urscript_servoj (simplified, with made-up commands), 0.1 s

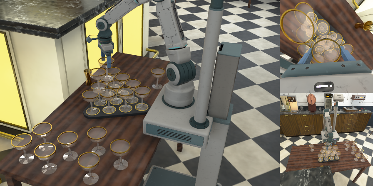R joints 37 20 31 113 -13 50 -44, 497 -83 259, 1 0 -100, 71 -71 1, 86. Torso joints 594. Base. Camera -194 1251 1015, 29 -79 -54, -94 -35 1
servoj([0.6397, 0.3525, 0.5408, 1.9655, -0.2341, 0.8775, -0.7634])
rq_move(57)
set_torso([0.594])
set_base([0.000, 0.000, 0.0000])

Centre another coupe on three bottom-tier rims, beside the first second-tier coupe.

servoj([0.6264, 0.3607, 0.5383, 1.9735, -0.2418, 0.8631, -0.7462])
rq_move(62)
set_base([0.000, 0.000, 0.0003])
